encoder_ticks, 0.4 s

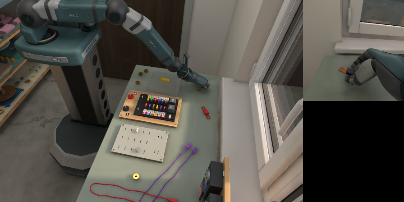R joints -101 82 60 -11 48, -117 735 715, -51 24 -83, 44 90 0, 18, tips 16 23 125, 15 70 125, 6 43 74. Torso joints 645. Base. Camera 801 659 1533, -66 -15 -73, -22 98 -1
900,2984,2732,1925,2599,18,16,23,125,15,70,125,6,43,74,645,0,0,2048

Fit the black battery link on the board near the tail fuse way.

900,2984,2733,1924,2599,11,16,29,125,15,66,125,6,43,74,645,0,0,2048
